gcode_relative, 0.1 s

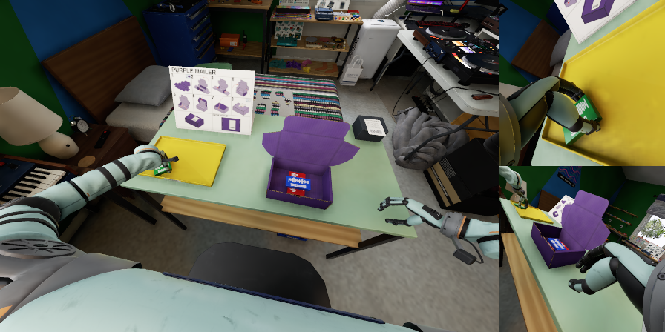R 334 -366 133, 3 47 -88, 83 48 29, 23, tips 13 21 104, 18 58 105, 4 57 105. L 462 469 17, 0 0 -100, -81 -59 0, 48, tips 13 -6 105, 18 -67 105, 3 -68 105. Base. Head 10 52. Camera 92 13 641, 56 11 -82, 17 -98 -1

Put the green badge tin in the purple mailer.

T1 G91 G1 X0.0 Y0.0 Z0.0 A0.0 B0.0 C0.0 S23.2
T2 G91 G1 X0.0 Y0.0 Z0.0 A0.0 B0.0 C0.0 S32.1
T2 M100 (thumb) 0.1 -1.3 -0.9
T2 M100 (index) 0.0 2.1 -0.8
T2 M100 (middle) 0.0 1.8 -1.0
